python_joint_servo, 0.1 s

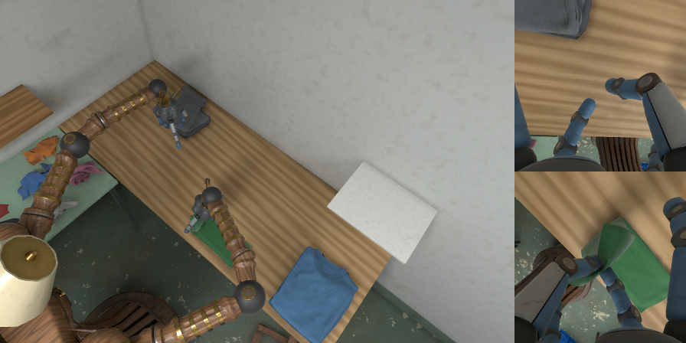R joints 31 94 -96 99 -82 70 -24, 686 -5 984, 0 24 -97, 1 -97 -24, 3, tips 0 -11 180, 116 0 177, 0 12 179, -116 0 177. L joints 36 94 -89 46 -85 86 -26, 918 418 1051, 12 -8 -99, 80 -58 14, 28, tips 0 24 179, 146 0 157, 0 -23 178, -146 0 158. Torso joints 302. Base. Camera 303 -539 2520, 41 28 -87, 65 -76 6
right.servo_j([0.548, 1.641, -1.675, 1.733, -1.428, 1.226, -0.425])
right.gripper.move(0.003)
right.move_thumb(0.000, -0.011, 0.180)
right.move_index(0.116, 0.000, 0.177)
right.move_middle(0.000, 0.012, 0.179)
right.move_ring(-0.116, 0.000, 0.177)
left.servo_j([0.632, 1.635, -1.545, 0.808, -1.487, 1.497, -0.446])
left.gripper.move(0.028)
left.move_thumb(0.000, 0.024, 0.179)
left.move_index(0.146, 0.000, 0.157)
left.move_middle(0.000, -0.023, 0.178)
left.move_ring(-0.146, 0.000, 0.158)
torso.move(0.302)
base.move(0.000, 0.000, 0.000)

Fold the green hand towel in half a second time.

right.servo_j([0.640, 1.597, -1.660, 1.768, -1.421, 1.180, -0.490])
right.gripper.move(0.000)
right.move_thumb(0.000, 0.021, 0.156)
right.move_middle(0.000, -0.031, 0.143)
left.move_thumb(0.000, 0.024, 0.178)
left.move_index(0.147, 0.000, 0.157)
left.move_middle(0.000, -0.024, 0.178)
